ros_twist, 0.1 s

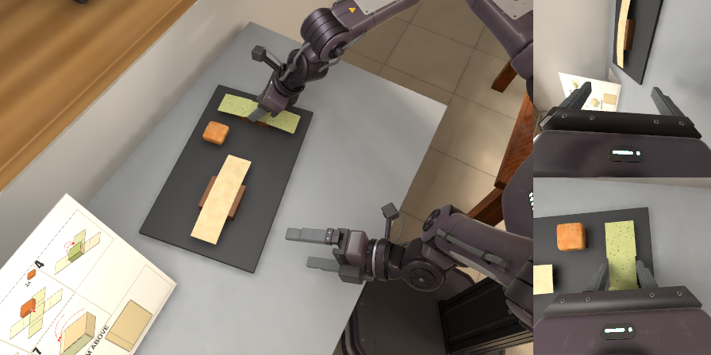R 595 -373 46, 48 -15 -87, -29 -96 0, 51. L 493 5 114, 88 -22 -42, -41 10 -91, 110. Base. Camera 574 264 835, -1 -49 -87, -100 -4 3

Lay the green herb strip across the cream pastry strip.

right_twist: {linear: {x: 0.000, y: 0.000, z: 0.000}, angular: {x: 0.00, y: 0.00, z: 0.00}}
right_gripper: {position: 0.049}
left_twist: {linear: {x: 0.000, y: 0.000, z: 0.000}, angular: {x: 0.00, y: 0.00, z: 0.00}}
left_gripper: {position: 0.110}
cmd_vel: {linear: {x: 0.000, y: 0.000}, angular: {z: 0.00}}
